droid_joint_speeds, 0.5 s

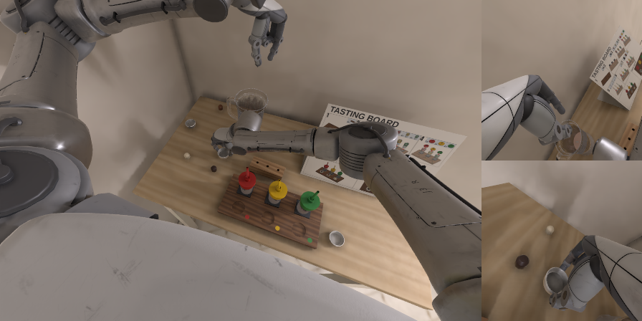R joints 71 2 -97 71 66 -29 10, 529 264 42, 0 0 -100, 11 99 0, 30, tips 13 17 134, 16 78 135, 7 47 74, -11 44 66. L joints 71 63 -48 130 71 -80 52, 584 137 453, 0 0 -100, -86 50 0, 12, tips 15 -31 134, 17 -71 135, 7 -47 80, -11 -44 71. Torso joints 923. Base. Head 21 58. Camera 121 27 727, 49 18 -85, 35 -94 0

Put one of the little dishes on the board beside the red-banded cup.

[-0.04, 0.02, 0.04, 0.51, -0.55, -0.28, 0.53, 0.85, 0.000, 0.000, 0.000, 0.000, -0.002, 0.000, 0.000, 0.001, -0.010, 0.000, 0.003, -0.008, 0.00, 0.00, 0.00, 0.00, 0.00, 0.00, 0.00, 0.88, 0.000, 0.000, 0.000, 0.000, 0.000, 0.000, 0.000, 0.000, 0.000, 0.000, 0.000, 0.000, 0.001, 0.000, 0.000, 0.000, 0.00, 0.00]
